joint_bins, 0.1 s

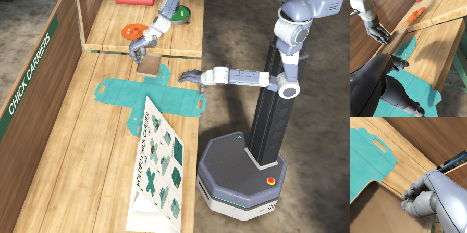R joints 52 83 -122 92 36 -53 95, 533 -297 931, 0 0 -100, 90 -43 0, 0, tips 15 37 125, 22 50 126, 4 50 124, -12 49 122, -27 49 109. L joints 10 -7 -32 103 36 -63 -55, 347 -49 904, 8 -23 -97, -36 90 -24, 96, tips 15 10 124, 21 -103 125, 4 -105 126, -13 -105 121, -28 -103 103. Torso joints 698. Base. Camera 1053 1303 2199, -30 -65 -70, -92 39 3

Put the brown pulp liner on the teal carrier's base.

128 128 128 129 128 128 128 0 128 128 128 128 128 128 128 128 128 128 128 128 128 128 128 128 127 128 129 128 128 128 255 128 128 128 128 128 128 128 128 128 128 128 128 128 128 128 128 131 134 127
